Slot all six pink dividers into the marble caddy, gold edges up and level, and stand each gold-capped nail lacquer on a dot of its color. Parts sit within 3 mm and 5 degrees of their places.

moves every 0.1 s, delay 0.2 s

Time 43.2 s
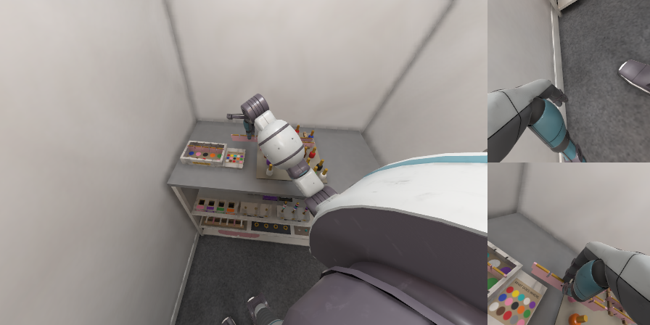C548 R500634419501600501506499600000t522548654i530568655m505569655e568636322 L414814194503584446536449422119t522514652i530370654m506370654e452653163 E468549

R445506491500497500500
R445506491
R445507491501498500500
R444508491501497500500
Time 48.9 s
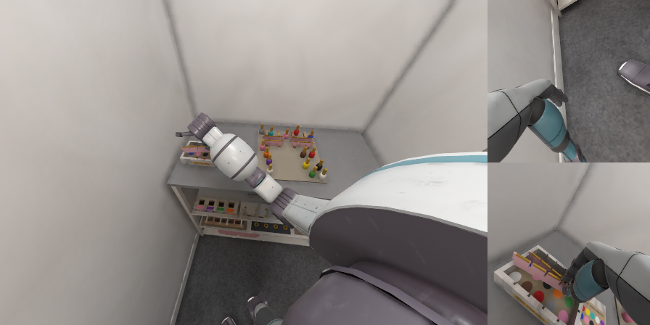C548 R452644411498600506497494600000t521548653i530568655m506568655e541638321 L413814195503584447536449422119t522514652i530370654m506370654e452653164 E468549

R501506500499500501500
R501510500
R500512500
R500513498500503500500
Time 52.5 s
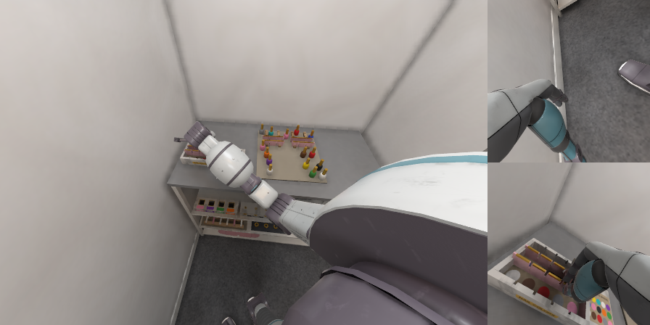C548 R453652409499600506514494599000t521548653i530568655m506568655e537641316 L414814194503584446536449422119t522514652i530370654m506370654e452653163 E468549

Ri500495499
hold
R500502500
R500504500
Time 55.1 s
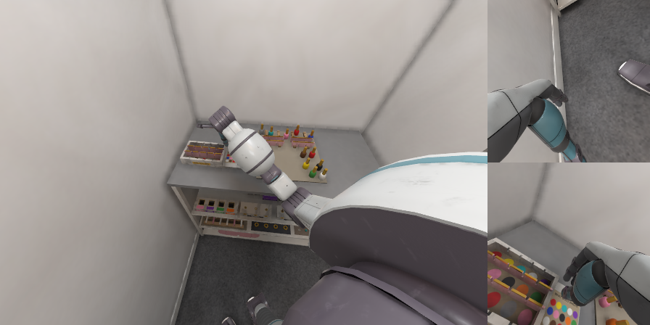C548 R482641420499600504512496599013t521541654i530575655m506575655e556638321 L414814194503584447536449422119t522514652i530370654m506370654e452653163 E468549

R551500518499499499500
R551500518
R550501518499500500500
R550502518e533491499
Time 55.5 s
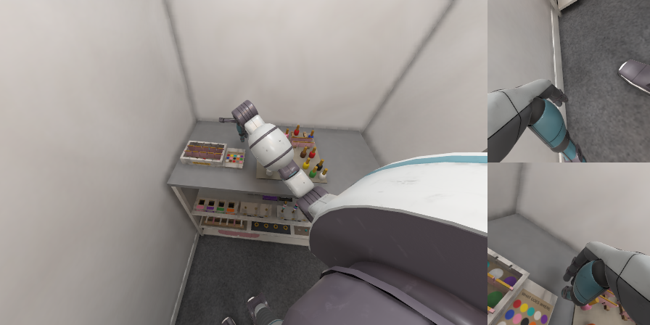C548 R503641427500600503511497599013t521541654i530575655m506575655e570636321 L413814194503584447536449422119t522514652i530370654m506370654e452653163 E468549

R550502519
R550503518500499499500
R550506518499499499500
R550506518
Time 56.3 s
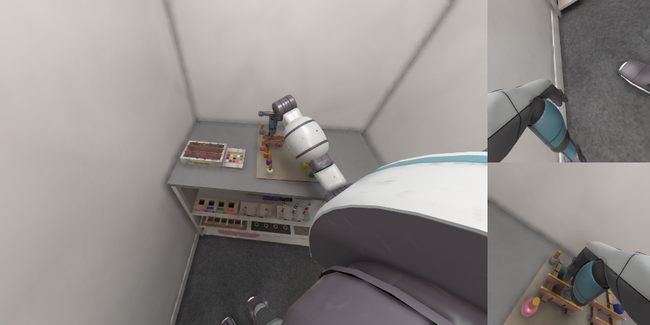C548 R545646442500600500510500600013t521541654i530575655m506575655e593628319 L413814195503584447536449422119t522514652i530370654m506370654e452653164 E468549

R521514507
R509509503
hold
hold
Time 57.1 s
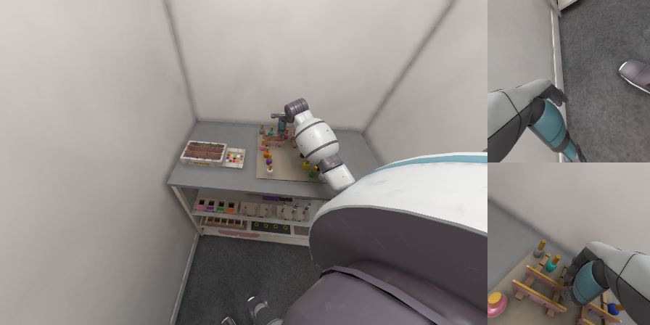C548 R556651446500600500510500600013t521541654i530575655m506575655e596628318 L413814195503584447536449422119t522514652i530370654m506370654e452653164 E468549

R500511499
R500507500
hold
hold
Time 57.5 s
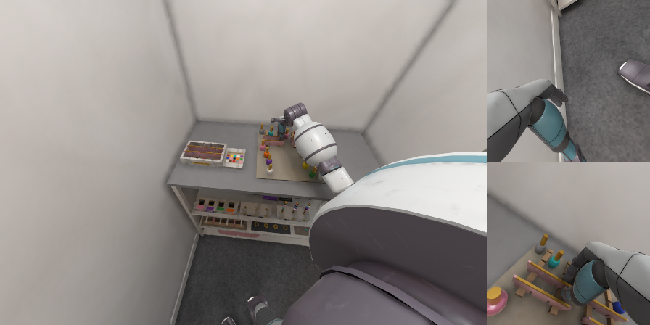C548 R556657446500600500510500600013t521541654i530575655m506575655e596629316 L413814195503584447536449422119t522514652i530370654m506370654e452653164 E468549

hold
Rt500505500i500494500m500496500
Rt500507500i500493500m500494500
Ri500492499
Rt500506499i500493499m500494499
R500498500t500502499i500497499m500499499
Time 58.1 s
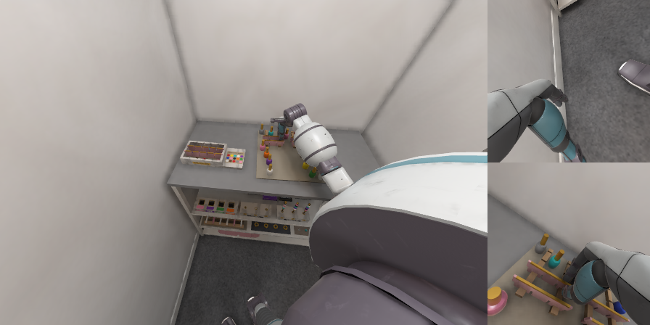C548 R556657446500600500510500600004t521546654i530570656m506570655e596629316 L413814195503584447536449422119t522514652i530370654m506370654e452653164 E468549

R500494500t500506498i500495498m500499499
R500487500t501509497i499494498m500499499
R500480500
R500475499m500498499
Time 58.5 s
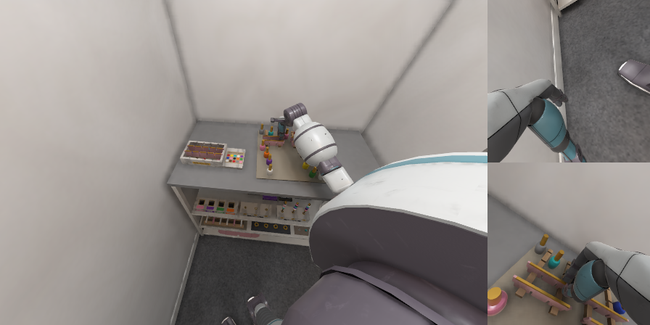C548 R556655446500600500510500600001t521547654i530568655m506569654e596628317 L413814194503584446536449422119t522514652i530370654m506370654e452653164 E468549

R500472500
R500477500499500500500
R500487500
hold
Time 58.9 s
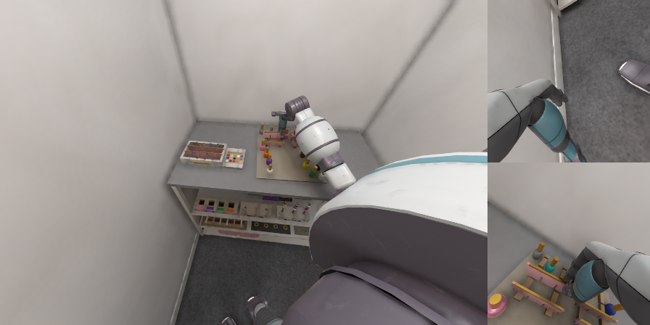C548 R556645446500600501510499600000t521548653i530567655m506569654e597626320 L413814195503584447536449422119t522514652i530370654m506370654e452653164 E468549

hold
hold
R491493499500497500500
R480487498500493500500
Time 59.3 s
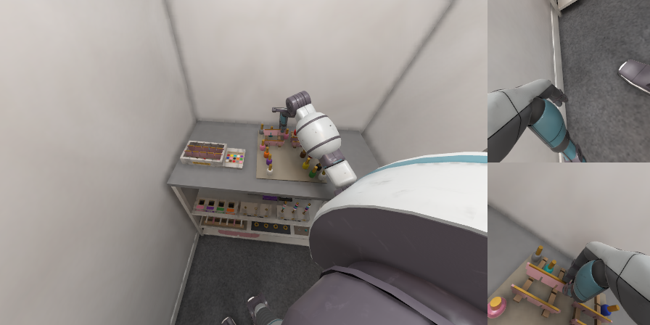C548 R556643446500600500510500600000t521548653i529567655m506569654e597625320 L413814194503584447536449422119t522514652i530370654m506370654e452653164 E468549

R464485495501488501500
R453488493500484501500
R446491492500481502500
R444492493500481502500
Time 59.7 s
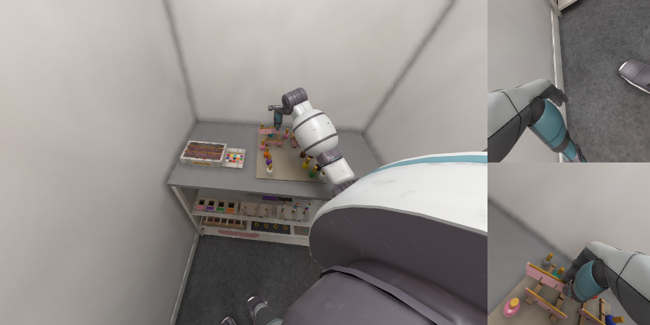C548 R542638444500600500494500600000t521548653i529567655m506569654e594624323 L413814195503584446536449422119t522514652i530370654m506370654e452653164 E468549

R444495492500481502500
R444495492500480502500
R443497492500480502500
R443498492500481502500
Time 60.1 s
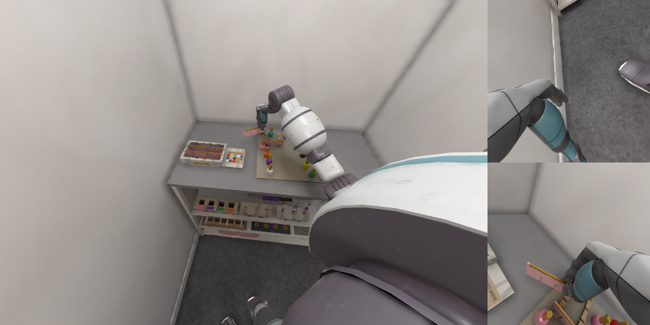C548 R518635441498600500466499594000t521548653i529567655m506569654e587624328 L413814195503584446536449422119t522514652i530370654m506370654e452653164 E468549

R443498492500481502500
R443498493501480503500
R443499493501480503500
R444500492500481502500
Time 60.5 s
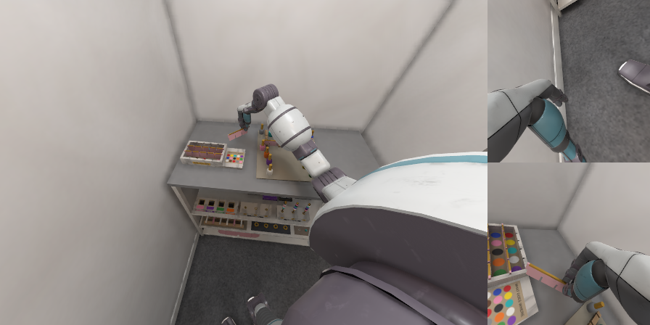C548 R494634437496600500441498581000t521548653i529567655m506569654e577623334 L413814195503584446536449422119t522514652i530370654m506370654e452653164 E468549

R443501492500481502500
R443502493500480502500
R443503492500480502500
R444503492500481502500
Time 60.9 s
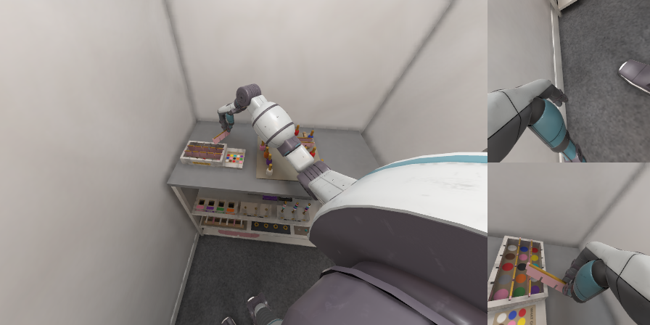C548 R470634434494600499420496560000t521548653i529567655m506569654e564620341 L413814195503584446536449422119t522514652i530370654m506370654e452653164 E468549

R445505492500481502500
R445506492501481502500
R445508493501482502500
R449511493500483502500
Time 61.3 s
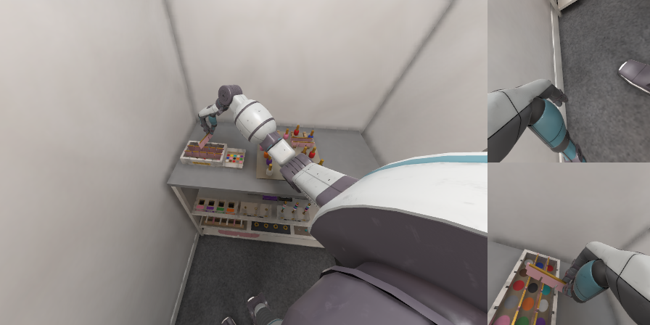C548 R446636431493600497407494536000t521548653i529567655m506569654e547616346 L413814195503584446536449422119t522514652i530370654m506370654e452653164 E468549

R463514495500487502500
R478515497500492501500
R492510499
R498503500
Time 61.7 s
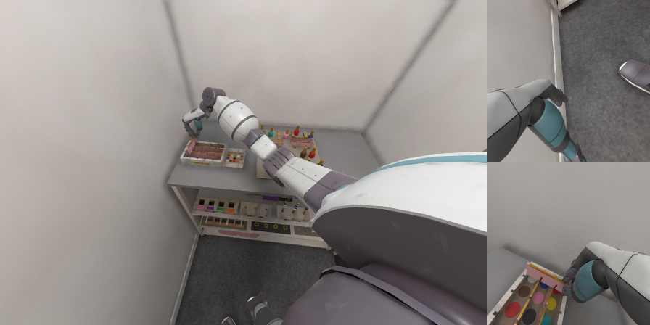C548 R430642429492600496402493517000t521548653i529567655m506569654e534612348 L414814194503584446536449422119t522514652i530370654m506370654e452653164 E468549

hold
hold
R501502500500500501500
R502503501499499501500
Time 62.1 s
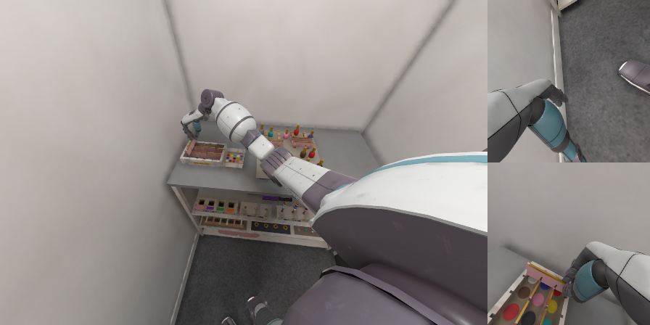C548 R429643429491600496402492516000t521548653i529567655m506569654e532612348 L413814195503584447536449422119t522514652i530370654m506370654e452653164 E468549

R502505501
R500503500501500500500
R499503499
Rt500507498i500494497m500499500
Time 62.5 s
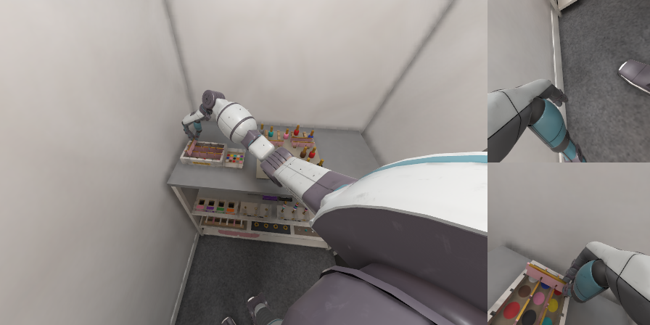C548 R430644429491599495402491516000t521548653i529567655m506569654e533613348 L413814194503584446536449422119t522514652i530370654m506370654e452653164 E468549

hold
hold
R500502501
R500505501499500500500
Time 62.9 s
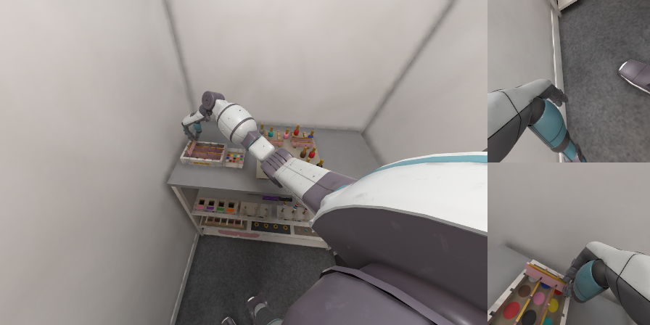C548 R429645429491599496402491516000t521548653i530567655m505569655e533613348 L413814195503584447536449422119t522514652i530370654m506370654e452653164 E468549

R500506500
R500505500500500500500
R500503500501500500500
hold
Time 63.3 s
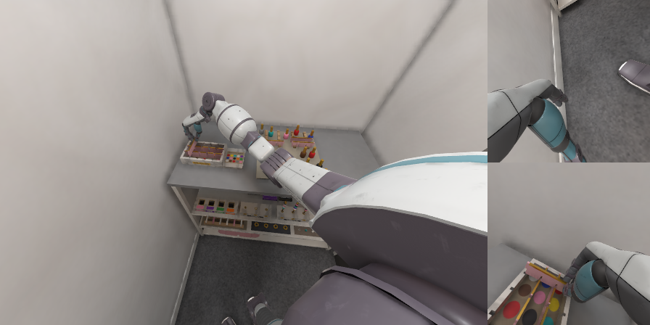C548 R429647429491599495402492516000t521548653i530567655m505569655e533613347 L413814194503584446536449422119t522514652i530370654m506370654e452653164 E468549

hold
R500499500499500500500
R500498501498500500500
hold
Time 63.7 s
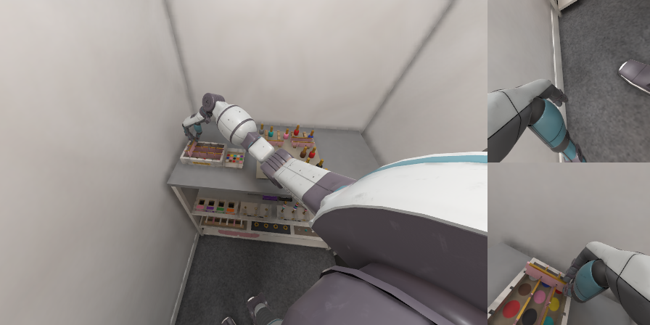C548 R429647429491599496402492516000t521548653i530567655m505569655e533613347 L413814195503584447536449422119t522514652i530370654m506370654e452653164 E468549

hold
hold
R501500501500501500500
hold
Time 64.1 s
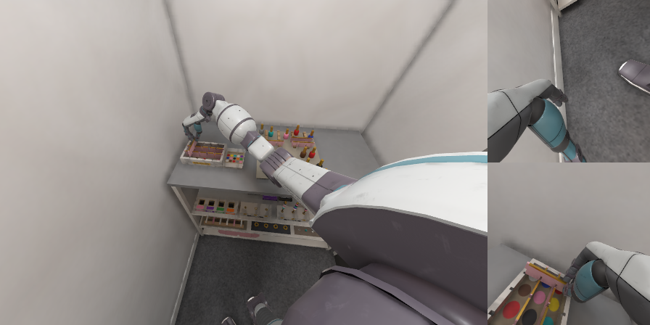C548 R429647429491599494402492516000t521548653i530567655m505569655e532613348 L413814194503584446536449422119t522514652i530370654m506370654e452653164 E468549

hold
hold
R500501500501501499500
R499501499503502498500
R499501498504501499500
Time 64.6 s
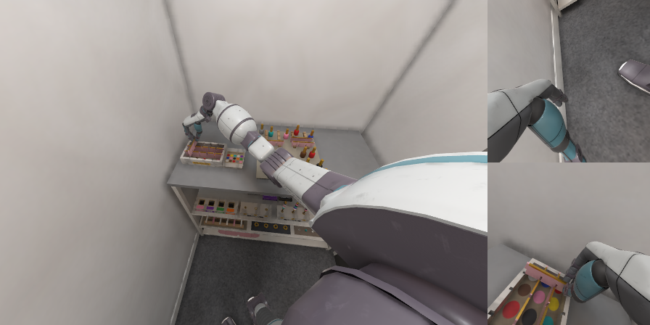C548 R430647430491599495402492517000t521548653i530567655m505569655e532613348 L413814195503584447536449422119t522514652i530370654m506370654e452653164 E468549

R500501498504500499500
hold
R500501499501500500500
hold
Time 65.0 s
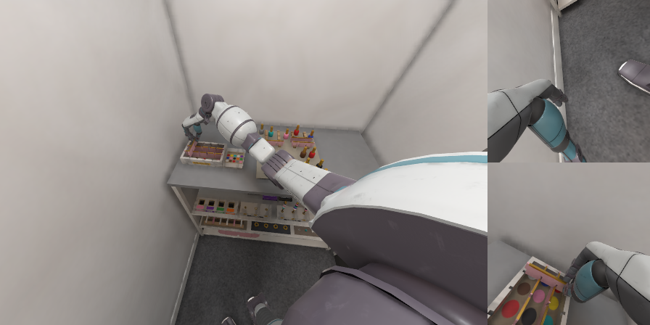C548 R430647429493600500402493518000t521548653i530567655m505569655e534614347 L413814195503584447536449422119t522514652i530370654m506370654e452653164 E468549

Rt501507498m500497499
R500500500
R500504500
R499507499
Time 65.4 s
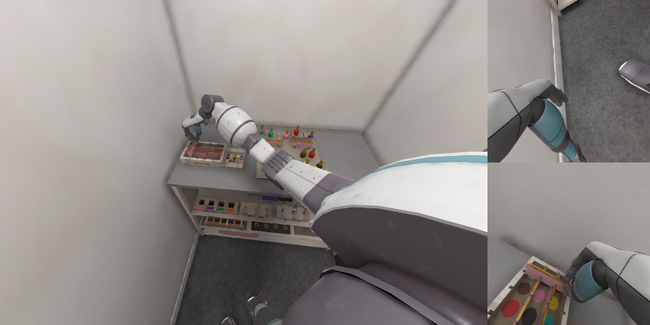C548 R430647429493600500402493518000t521548653i530567655m505569655e534615346 L413814195503584447536449422119t522514652i530370654m506370654e452653164 E468549

R499508499500500499500
R500506499501500499500
hold
hold
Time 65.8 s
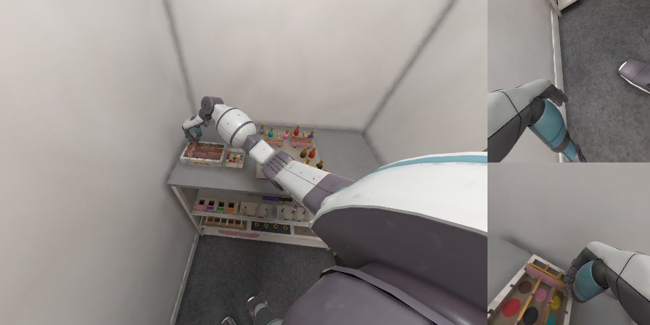C548 R429650429493600501402493518000t521548653i530567655m505569655e534615346 L413814195503584447536449422119t522514652i530370654m506370654e452653164 E468549

hold
hold
R500498500
R500497501
R500499501
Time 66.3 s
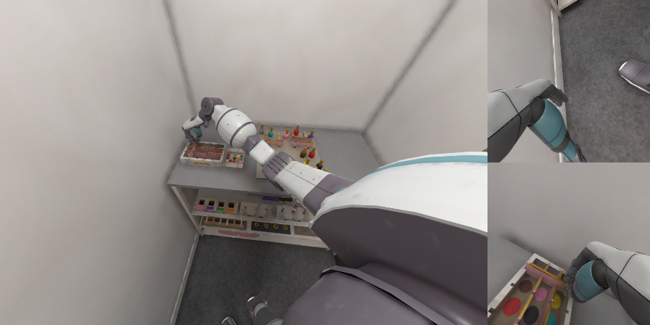C548 R429650429493600501402493518000t521548653i530567655m505569655e534615346 L413814195503584447536449422119t522514652i530370654m506370654e452653164 E468549

R500503500
R500504499
hold
R500499500501500500500
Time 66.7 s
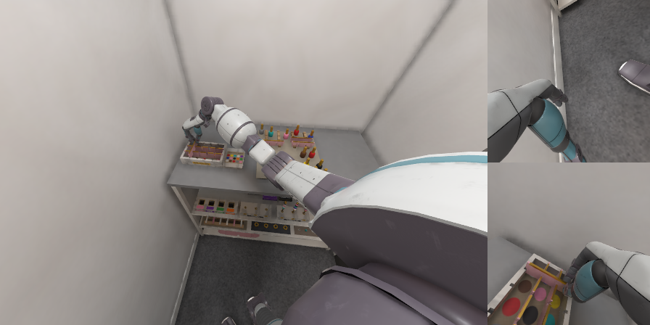C548 R429651429493600501402493518000t521548653i530567655m505569655e534615346 L413814194503584446536449422119t522514652i530370654m506370654e452653164 E468549

R500500500
hold
R499501500499500500500
R499501501
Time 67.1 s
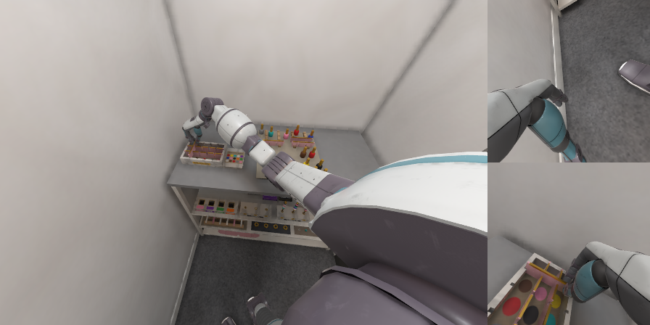C548 R430651429494600502402493518000t521548653i530567655m505569655e534616346 L413814195503584447536449422119t522514652i530370654m506370654e452653164 E468549

R500503500
R501504500501500499500
hold
R500500500
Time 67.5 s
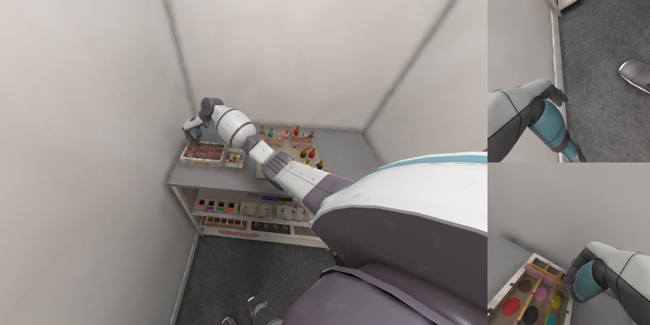C548 R429652429494600501402494518000t521548653i530567655m505569655e534616345 L413814195503584447536449422119t522514652i530370654m506370654e452653164 E468549

Ri500495499
hold
R500501500
R500502500
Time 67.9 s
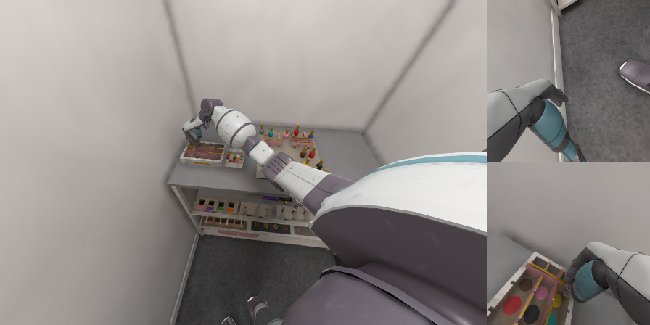C548 R429652429494600502402494518000t521548653i530568655m505569655e534616345 L413814195503584447536449422119t522514652i530370654m506370654e452653164 E468549

R500504500
hold
hold
R500501500
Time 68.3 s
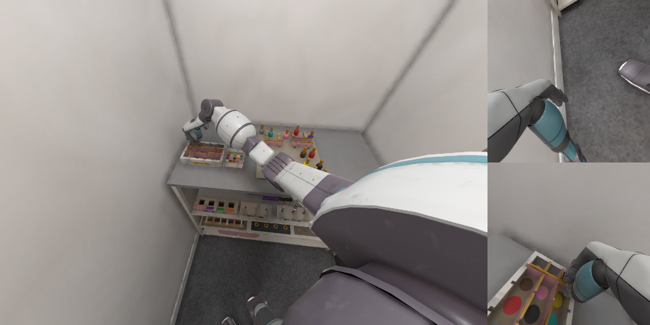C548 R429653429494600502402494518000t521548653i530567655m505569655e534616345 L413814195503584447536449422119t522514652i530370654m506370654e452653164 E468549

hold
Rt501506499i500496499
R500502501t500502500i500499500m500499500
Rt500499500i500501500m500501500
hold
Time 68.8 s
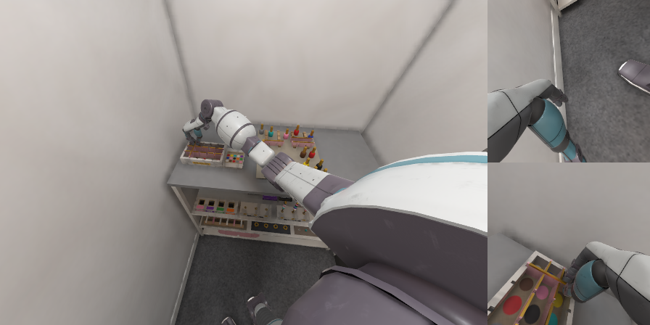C548 R429653429494600502402494517000t521547654i530567655m505569655e534616345 L413814195503584447536449422119t522514652i530370654m506370654e452653164 E468549

R500500500m500502500
R500497500t500499500i500501500m500502501
R500493500t500497500i500503500m500505501
R500486501t500494499i500507499m500506500
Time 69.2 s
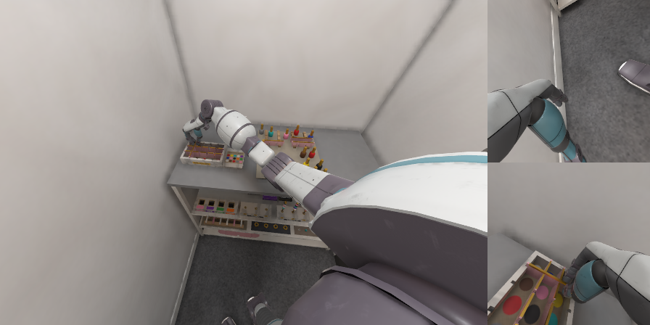C548 R429653429494600502402494517003t521546654i530569655m505570654e534616345 L414814194503584446536449422119t522514652i530370654m506370654e452653164 E468549

R502481501t500496500m500504500
R512481501500504500500t500498500i500504500
R524483501500508500500i500501500
R539487502499513500500
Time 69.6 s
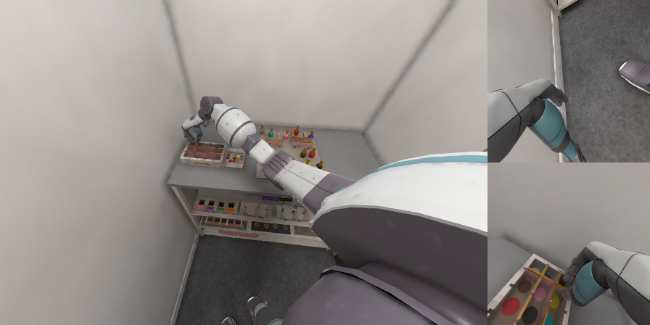C548 R430647429494600502402494518014t521541653i530575654m505575655e536615346 L413814195503584447536449422119t522514652i530370654m506370654e452653164 E468549

R549489503499516500500
R554494503499518499500
R554496503499519499500
R554497504499519500500e538512485
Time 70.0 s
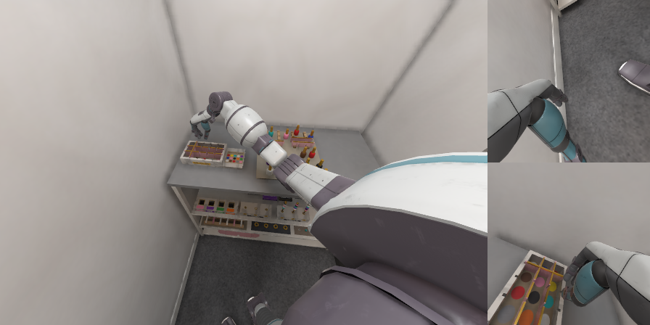C548 R447642430495600503407494537014t521541654i530575654m505575655e552620343 L413814195503584447536449422119t522514652i530370654m506370654e452653164 E468549

R555498504499519500500e536511484
R555499503499519499500e534509484
R554499503499518499500
R554501503499518499500
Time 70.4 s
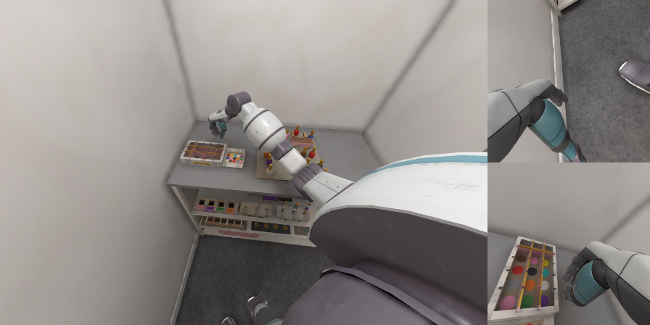C548 R471641431496600502422495562014t521541654i530575654m505575655e568624335 L414814194503584447536449422119t522514652i530370654m506370654e452653163 E468549

R555502504499519499500
R554502504499519499500
R554502504499518499500
R554503504499518498500
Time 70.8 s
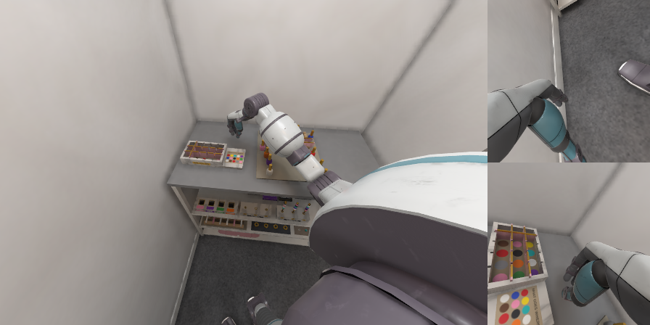C548 R494641433497600502441496581014t521541654i530575654m505575655e581627328 L413814194503584447536449422119t522514652i530370654m506370654e452653164 E468549

R555503504499519498500
R554505503499519499500
R554506503500519499500
R554507504500518499500
